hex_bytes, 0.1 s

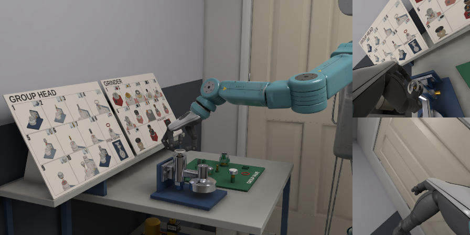R 793 122 1955, -94 1 34, 31 -32 89, 96, tips 15 -12 123, 21 106 124, 4 106 125. L 14 342 1217, 0 100 0, 100 0 1, 18, tips 17 -23 107, 17 -69 108, 6 -45 65. Base. Camera 485, 0 19 98, 100 -1 0

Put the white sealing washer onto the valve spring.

80080080080080080000080080080080080080080080080080A80582D800800800F7B800800800800800800800800800800800800
